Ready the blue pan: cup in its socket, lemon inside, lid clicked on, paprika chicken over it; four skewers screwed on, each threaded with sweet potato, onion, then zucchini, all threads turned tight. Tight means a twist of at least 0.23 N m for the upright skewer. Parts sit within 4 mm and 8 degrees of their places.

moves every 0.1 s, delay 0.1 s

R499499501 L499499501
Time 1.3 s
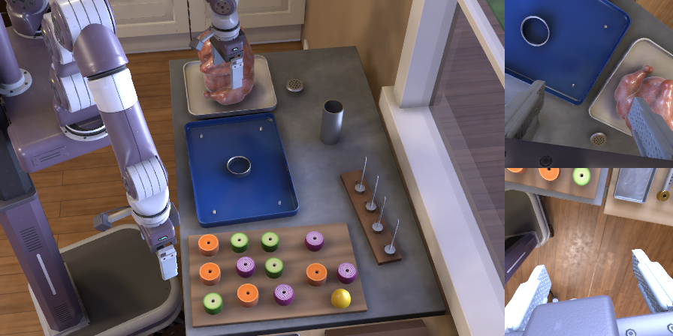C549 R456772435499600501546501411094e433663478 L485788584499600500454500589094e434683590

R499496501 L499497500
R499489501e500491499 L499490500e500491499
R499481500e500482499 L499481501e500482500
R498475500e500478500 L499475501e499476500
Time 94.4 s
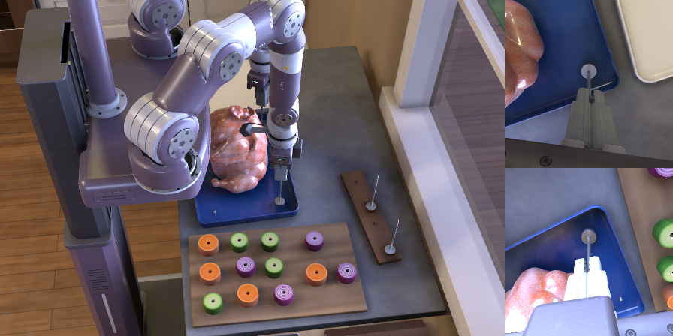C549 R519815521500600500470500405004e512688514 L508816587500600500557500582004e514689590

R500500498501555500500 L499499498501556500500
R500500498501555500500 L499499498501556500500
R499500498500555500500 L499499499501556500500
R499500498500556500500 L499499499501556500500
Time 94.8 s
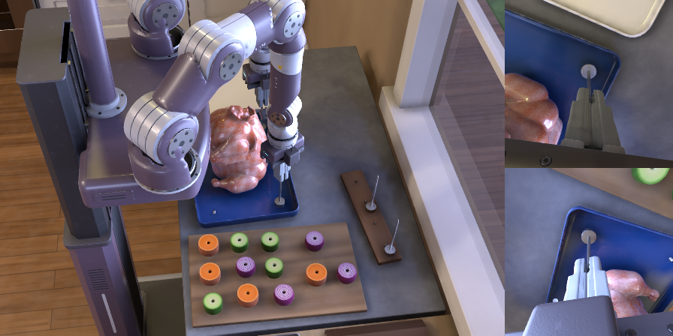C549 R519815521500600500409500458004e512688514 L507816587500600500599500513004e513689590

R499500498501549500500 L499499499501549500500
R499500498500528499500 L499499499501528500500
L499499499500509499500
R499500498500500500500
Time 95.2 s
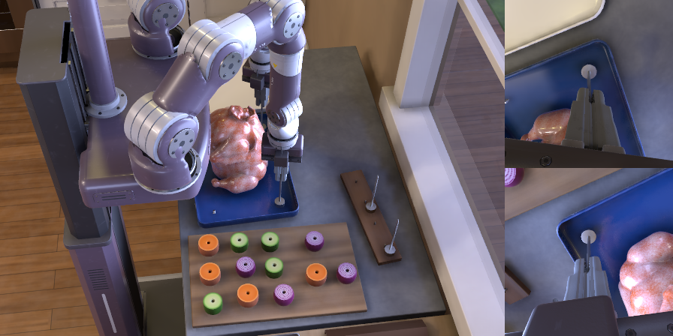C549 R519815521500600500401500513004e512688514 L507816587500600500591500459004e513689590

hold
hold
R499499499500500500500
hold
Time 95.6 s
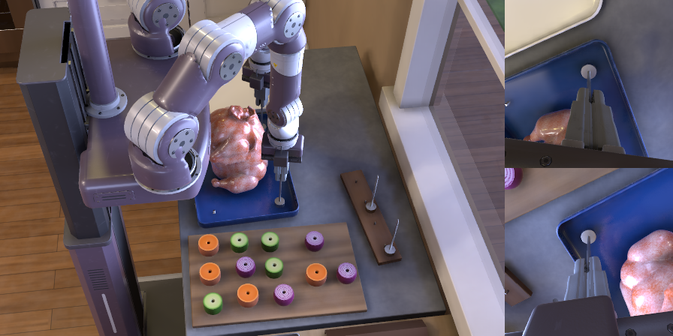C549 R519815521500600500401500513003e512688514 L507816587500600500591500459004e513689590

hold
hold
R499499498500500500513 L500499498500500500512
hold
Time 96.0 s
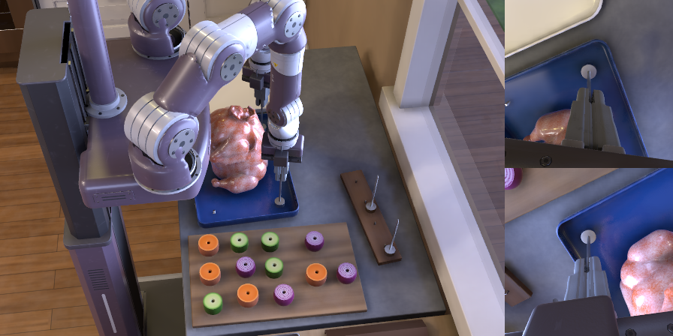C549 R519815521499600500401499513005e512688514 L507816587500600500591500459012e513689590

hold
L499499499
R498500499500495499500 L499499500500496499500
R498500499500476499500 L499499500500477499500
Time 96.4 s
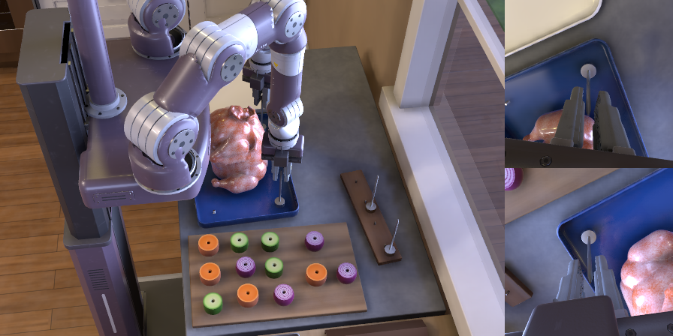C549 R519815520500600500401500511016e512688514 L507816587500600500592500460016e513689590

R499500499500456499500 L499499499500457500500
R499500498500446499500 L499499499500447500500
R499499498500445500500 L500499499500445500500
R499499498499445500500 L500499499500444500500
